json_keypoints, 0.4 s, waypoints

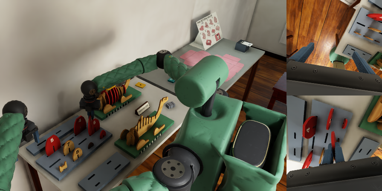R 742 -159 206, 1 0 -100, -93 -37 -1, 7. L 718 308 383, 0 0 -100, 0 -100 0, 110. Base. Camera -80 812 1296, 36 -72 -59, -88 -47 4
{"right": {"points": [740.4, -159.6, 325.5, 754.3, -154.5, 205.6, 729.1, -164.5, 205.4]}, "left": {"points": [718.4, 308.2, 502.8, 718.2, 243.1, 382.8, 718.2, 373.1, 382.7]}, "base": [0.0, 0.0, 0.000]}

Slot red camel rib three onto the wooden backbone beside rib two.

{"right": {"points": [649.4, -218.6, 352.8, 655.8, -211.1, 232.8, 643.0, -226.5, 232.8]}, "left": {"points": [718.5, 307.7, 502.8, 718.2, 242.8, 382.7, 718.2, 372.8, 382.8]}}
